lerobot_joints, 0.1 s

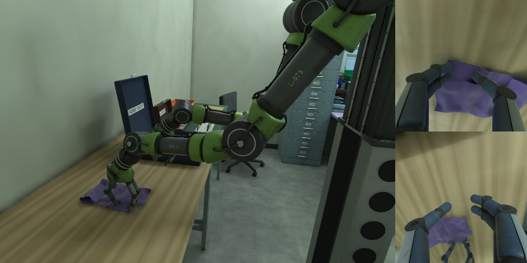R joints -13 5 94 -17 -57 -155, 576 -142 916, 8 -1 -100, -99 14 -8, 35, tips 0 -27 145, 12 26 147, -12 26 147. L joints -16 23 59 -15 -46 -155, 643 84 846, -3 0 -100, 100 3 -3, 35, tips 0 27 146, 12 -25 147, -12 -26 147. Torso joints 745. Base. Camera 291 768 1356, 14 -94 -31, -99 -16 5
{"right_j1.pos": -12.7, "right_j2.pos": 5.2, "right_j3.pos": 93.8, "right_j4.pos": -17.4, "right_j5.pos": -57.2, "right_j6.pos": -155.5, "right_grip.pos": 28, "right_thumb_x.pos": 0.0, "right_thumb_y.pos": -26.9, "right_thumb_z.pos": 145.2, "right_index_x.pos": 11.5, "right_index_y.pos": 25.6, "right_index_z.pos": 146.6, "right_middle_x.pos": -11.5, "right_middle_y.pos": 25.9, "right_middle_z.pos": 146.8, "left_j1.pos": -15.7, "left_j2.pos": 23.0, "left_j3.pos": 59.1, "left_j4.pos": -15.4, "left_j5.pos": -45.8, "left_j6.pos": -155.3, "left_grip.pos": 28, "left_thumb_x.pos": 0.0, "left_thumb_y.pos": 26.9, "left_thumb_z.pos": 145.9, "left_index_x.pos": 11.5, "left_index_y.pos": -25.3, "left_index_z.pos": 146.9, "left_middle_x.pos": -11.5, "left_middle_y.pos": -25.6, "left_middle_z.pos": 146.7, "t1.pos": 745.4, "forward.pos": 0.0, "left.pos": 0.0, "turn_left.pos": 0.0}

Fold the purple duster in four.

{"right_j1.pos": -12.7, "right_j2.pos": 5.2, "right_j3.pos": 93.8, "right_j4.pos": -17.4, "right_j5.pos": -57.2, "right_j6.pos": -155.5, "right_grip.pos": 28, "right_thumb_x.pos": 0.0, "right_thumb_y.pos": -27.5, "right_thumb_z.pos": 145.2, "right_index_x.pos": 11.5, "right_index_y.pos": 26.2, "right_index_z.pos": 146.6, "right_middle_x.pos": -11.5, "right_middle_y.pos": 26.0, "right_middle_z.pos": 146.8, "left_j1.pos": -15.7, "left_j2.pos": 23.6, "left_j3.pos": 57.7, "left_j4.pos": -15.6, "left_j5.pos": -45.0, "left_j6.pos": -155.0, "left_grip.pos": 28, "left_thumb_x.pos": 0.0, "left_thumb_y.pos": 27.0, "left_thumb_z.pos": 145.8, "left_index_x.pos": 11.5, "left_index_y.pos": -25.4, "left_index_z.pos": 146.8, "left_middle_x.pos": -11.5, "left_middle_y.pos": -25.8, "left_middle_z.pos": 146.6, "t1.pos": 745.4, "forward.pos": 0.0, "left.pos": -0.2, "turn_left.pos": 0.0}
